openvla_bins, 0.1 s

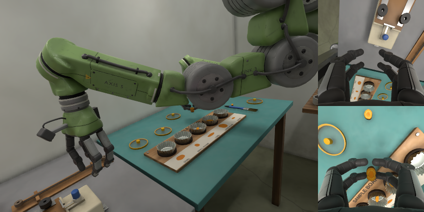R 187 17 1018, 16 92 36, 97 -9 -21, 7, tips 19 -13 128, 18 10 126, -18 18 129, -18 -18 129. L -162 145 452, 15 94 30, -83 -4 55, 34, tips 19 26 147, 18 -25 147, -18 -25 147, -18 25 146. Base. Camera 413, -15 -94 -30

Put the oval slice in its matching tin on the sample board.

119 134 113 129 129 128 15 128 128 128 128 128 128 128 128 128 128 128 128 128 128 128 128 128 128 70 128 128 128 128 128 128 128 128 128 128 128 128 128 128 128
